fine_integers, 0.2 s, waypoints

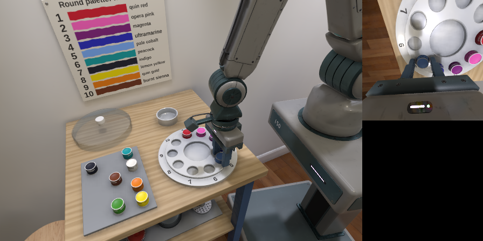R 386 22 852, 0 1 -100, 24 -97 -1, 40. Base. Camera 531 412 1317, -8 -78 -63, -99 15 -6
38595,2230,85210,-31132,-3745,-76,3976,0,0,0

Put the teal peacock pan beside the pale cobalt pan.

38590,2226,85256,-31125,-3752,-96,3976,-2,0,5
